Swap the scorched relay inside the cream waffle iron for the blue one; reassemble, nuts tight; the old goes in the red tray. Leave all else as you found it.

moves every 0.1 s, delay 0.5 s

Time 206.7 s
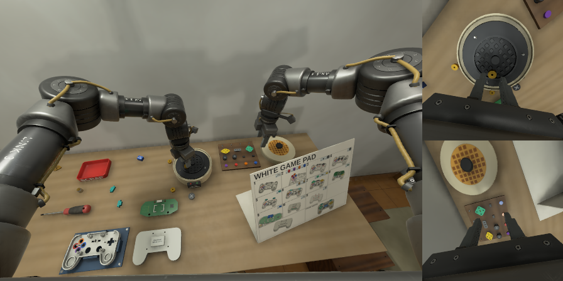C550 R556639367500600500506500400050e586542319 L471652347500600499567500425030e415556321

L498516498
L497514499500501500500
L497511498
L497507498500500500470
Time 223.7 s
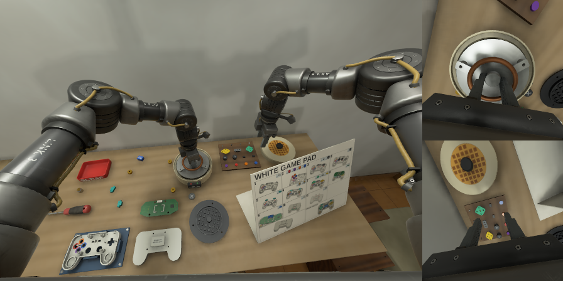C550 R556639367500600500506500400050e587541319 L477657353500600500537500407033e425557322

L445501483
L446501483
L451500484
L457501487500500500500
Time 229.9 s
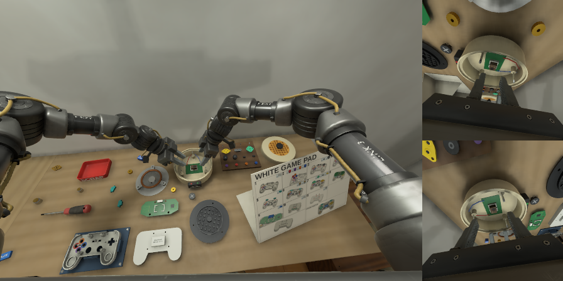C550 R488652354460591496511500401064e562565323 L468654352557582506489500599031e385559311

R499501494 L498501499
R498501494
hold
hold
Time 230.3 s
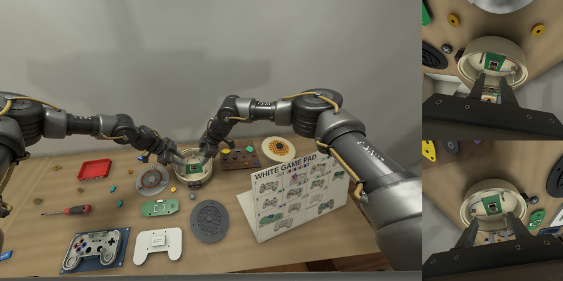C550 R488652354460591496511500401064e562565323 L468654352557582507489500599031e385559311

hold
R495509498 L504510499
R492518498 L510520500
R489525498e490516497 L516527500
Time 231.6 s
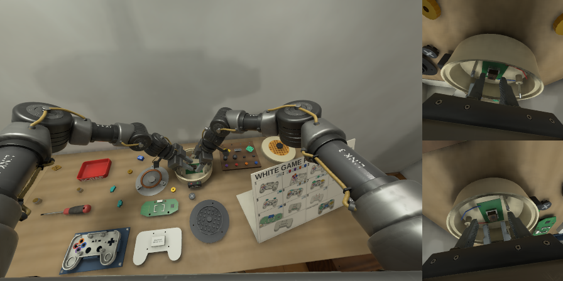C550 R482665353460591495511500401064e553573321 L476667353557582506489500599031e394569314

R500509498 L499501498500500500500
R500512498
hold
hold
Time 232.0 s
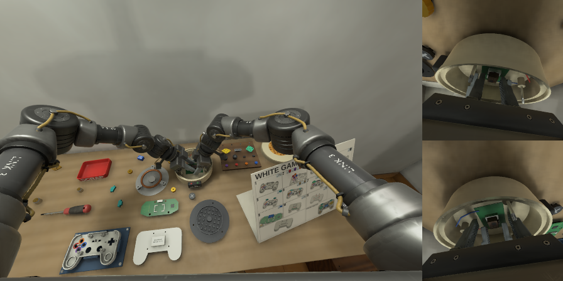C550 R480671353460591495511500401064e549577320 L478668353557582506489500599031e396570314

R500514498 L499499498
R501516498 L499496498
L499493498
L499491498
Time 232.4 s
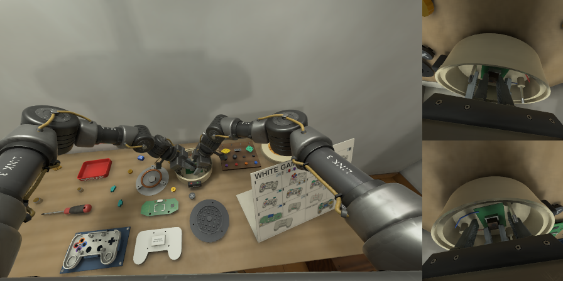C549 R479672354459591495511500401064e548578320 L477669354557582507488500599019e395571315

L499488499
L499486499
hold
hold
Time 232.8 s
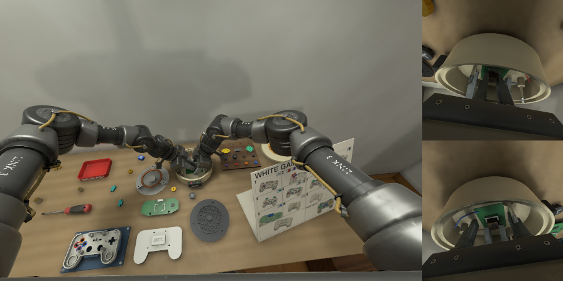C549 R479672355459591495512500401064e548579321 L478669354556582507488499599019e396571316

hold
hold
hold
R500508498 L494494501
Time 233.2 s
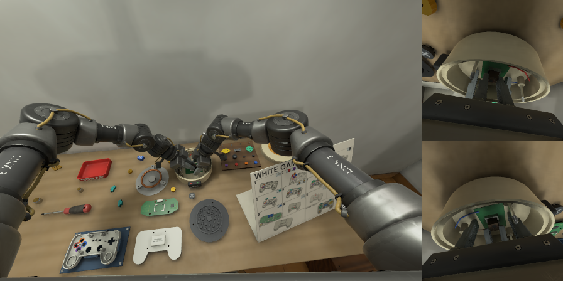C549 R479672354458591495511500401064e548579320 L477667354555583507488500599019e395569316

R501499498 L486483500
R505489498 L475472500
R509478499 L466468497500499500500
R514465499 L453473495500497500500
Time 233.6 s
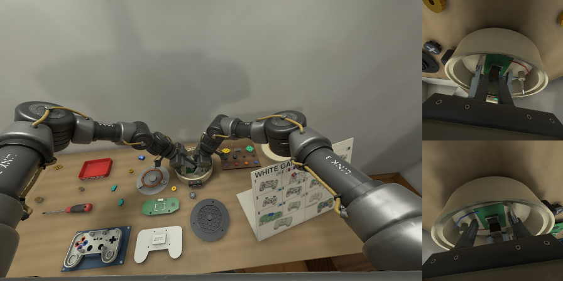C549 R480672356459591495511500401064e548579322 L478664355557582507488500599019e396568317

R518458498e530471507 L442484493500495501500
R525454499500500498500e533466507 L432494494500493501500e474498482
R533458502500500496500 L428501496500491501500e476500482
R545473507500500493500 L429505499500491500500
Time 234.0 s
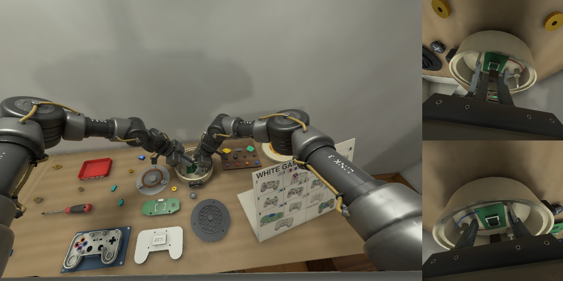C549 R482671354460591495511500401064e551577321 L474658354557582506488500599019e392563314

R557486512500500490500 L431505501500491500500
R565496514500500489500 L434504501500491501500e484505484
R568499515501500489500 L435504501499491501500e486507485
R568500515501500489500 L436504500499491501500e488505485
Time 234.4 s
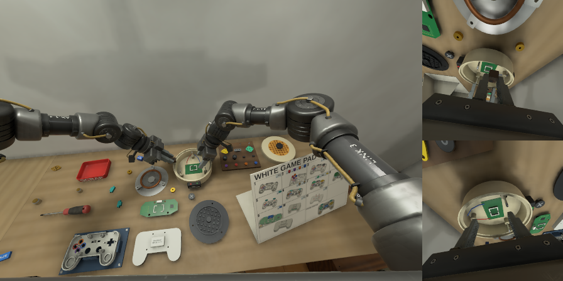C550 R487655354460591496511501401064e559566323 L451650352555583510482500598019e371556303

R568499514501500488500 L436503500500491500500e490500487
R566499514501500488500 L434504499500491500500
R562498513501500488500 L433503500501492500500
R554498511501500489500 L432504500501491500500
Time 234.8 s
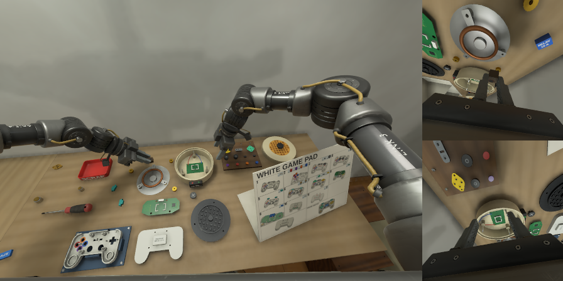C549 R511647360471596497511500401064e575556324 L427651353554583517469500595019e362557292

R545497508501500491500e503496499 L431504499501491500500
R533498504501500493500e501497500 L434504497500491499500
R523498501501500495500 L439504497500492499500
R511499499 L449507497501494499500
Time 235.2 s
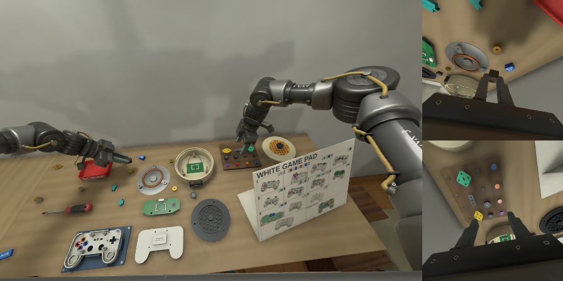C549 R538646367486599498511500401064e584550323 L401652354551583523458501591019e354558282

L462510499501496500500
L475515499500497500500
R499501496499500499500 L485518500500497500500
L494514500
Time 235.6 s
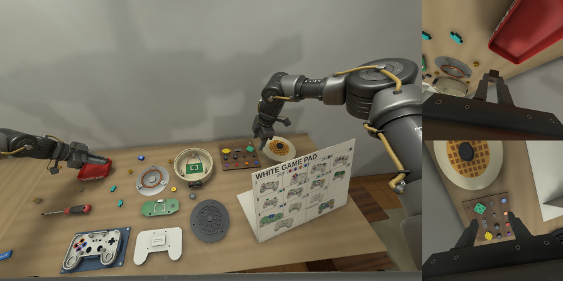C550 R556645370497600499511500401064e586546320 L373653353548583530447500585019e348560274

hold
hold
R501502498 L501500500
hold
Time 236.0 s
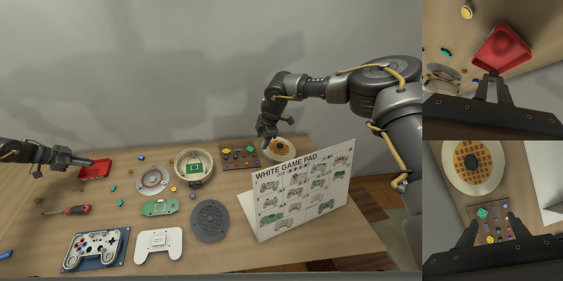C549 R560645371500600500511500401064e587545321 L357656353547582533442500581019e349564275

hold
hold
hold
hold
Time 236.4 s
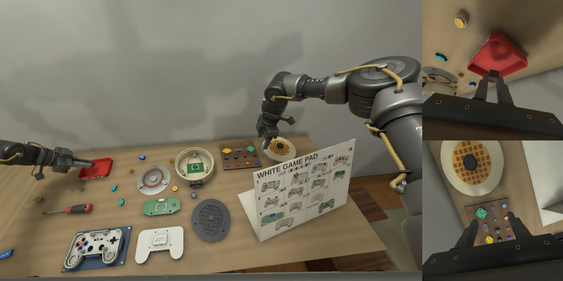C549 R562645372500600499512499401064e589546322 L357659354546582534440500580019e352566277

hold
hold
hold
hold
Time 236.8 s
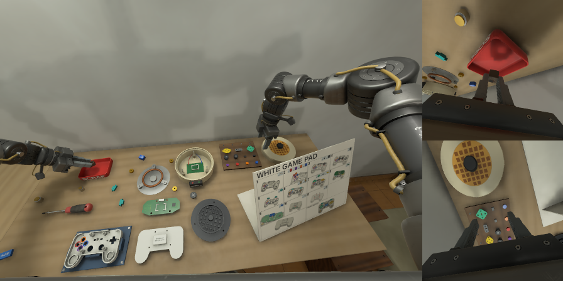C549 R562645372500600499511499401064e588546322 L357659354546582534440500580019e352566277

hold
hold
hold
hold
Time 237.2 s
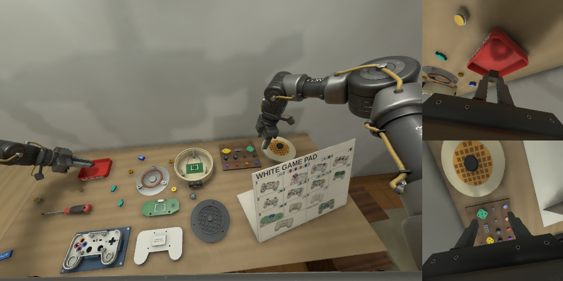C549 R560645371500600499512499401064e587546321 L356659353546582534440500580019e350566276

hold
hold
hold
hold
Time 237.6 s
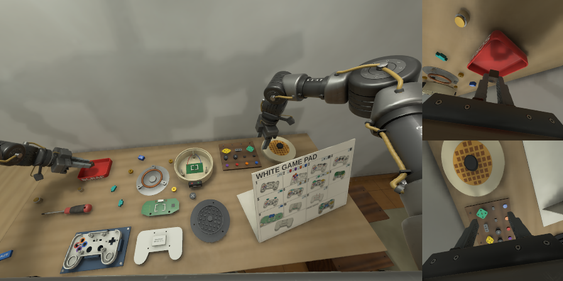C549 R560645371500600500512500401064e587546321 L355659353546582534440500580019e350567276

R500501498
hold
hold
hold
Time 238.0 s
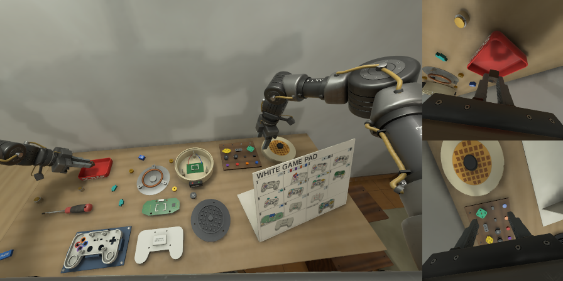C549 R561645371500600499512499401064e588546322 L356659354546582534440500580019e351566277

hold
hold
hold
hold
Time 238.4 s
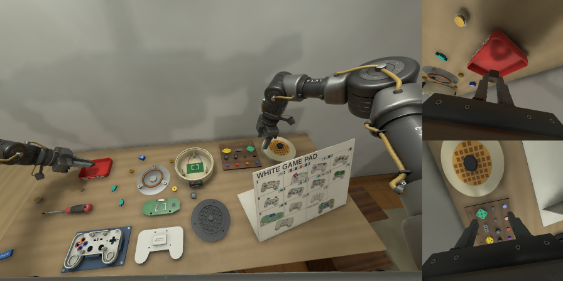C549 R561645372500600499511499401064e588546322 L357659354546582534440500580019e351566277

hold
hold
L500512499
L500522499
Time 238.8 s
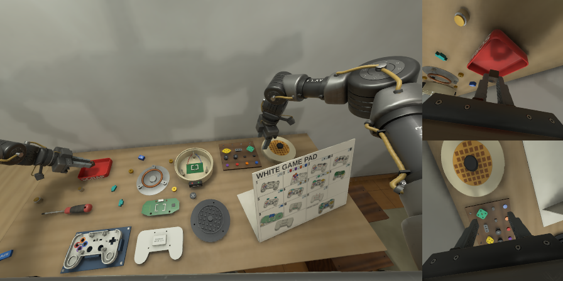C549 R561645371500600499512499401064e587546321 L356659353546582534440500580019e351566276

L501528500
L501525501
L501519500
L500511499
L499505499
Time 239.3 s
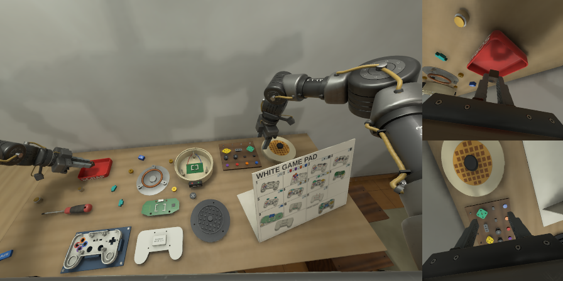C549 R560645371500600500512500401064e587546321 L356660353546582534440500580019e351567276

L499502499501499500515
L499502499500500500500
hold
hold
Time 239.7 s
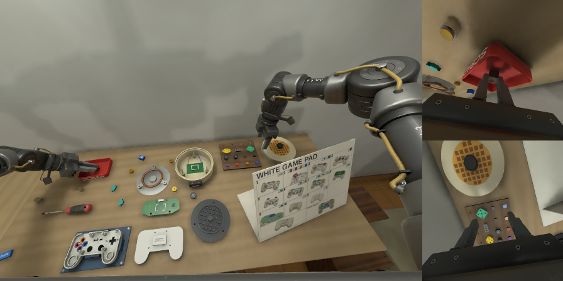C549 R561645371500600499512499401064e587546321 L357670353546582534440500580019e355575279

hold
hold
L500501499
hold
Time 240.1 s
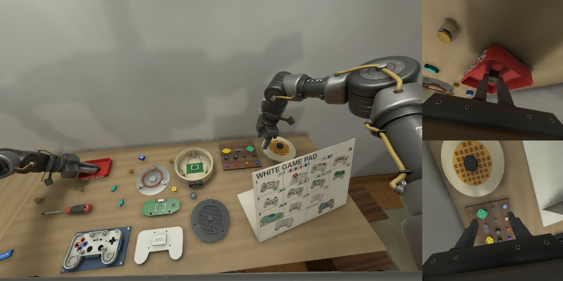C549 R561645371500600499511499401064e587546321 L356670353546582534440500580024e355576279

hold
hold
hold
hold
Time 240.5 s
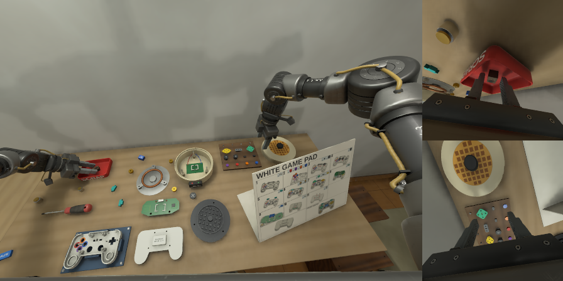C549 R561645371500600499512499401064e587546321 L356671353546582534440500580034e355576279

hold
L500502500
L501502500
hold
L500502499
hold
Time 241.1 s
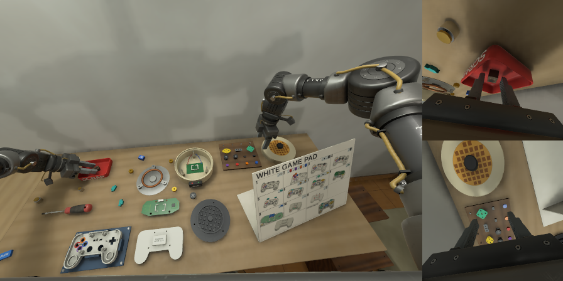C549 R561645371500600499512499401064e587546321 L356670353546582534440500580034e355576279

hold
L499494499
L500485499500499499500
L502472500497495498500
L506465501492488497506
L514467504484474494500
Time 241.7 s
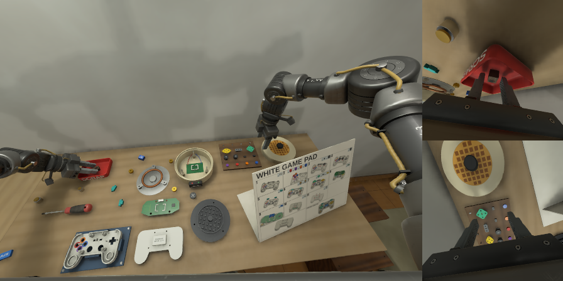C549 R561645371500600499512499401064e587546321 L357671354546582534440500580034e355576280

L521476506477463491500
L525486508473456490500
L525494510473454491500
L526500509475452492500
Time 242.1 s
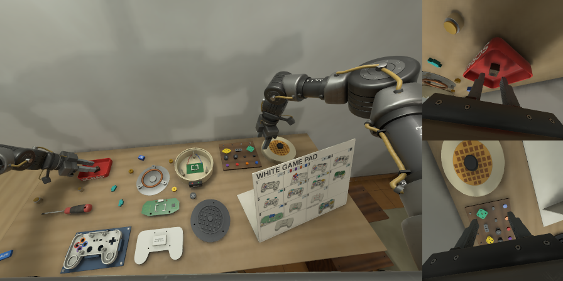C549 R561645371500600499512499401064e587546321 L357665354546582534438502579034e353571278

L525502508476452492500
L525502507478451493500e520500529
L524502507479450494500e523501532
L524502507480449496500
